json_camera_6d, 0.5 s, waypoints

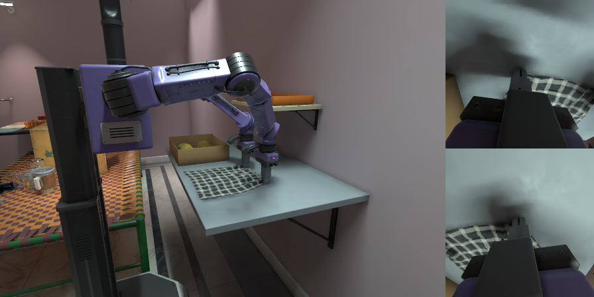R 174 129 967, 1 97 26, 34 24 -91, 2. L 110 81 1147, 1 97 25, 37 23 -90, 3. Base. Camera 1191, -1 -97 -26
{"right": {"position": [0.174, 0.129, 0.967], "rotation": [0.939, -0.094, 0.330, 0.343, 0.242, -0.908], "gripper": 0.002}, "left": {"position": [0.110, 0.081, 1.147], "rotation": [0.928, -0.102, 0.357, 0.371, 0.232, -0.899], "gripper": 0.003}, "base": [0.000, 0.000, 0.000]}

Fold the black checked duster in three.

{"right": {"position": [0.171, 0.117, 0.963], "rotation": [0.939, -0.124, 0.322, 0.343, 0.243, -0.907], "gripper": 0.001}, "left": {"position": [0.107, 0.070, 1.144], "rotation": [0.928, -0.130, 0.348, 0.370, 0.234, -0.899], "gripper": 0.000}, "base": [0.000, 0.000, 0.000]}
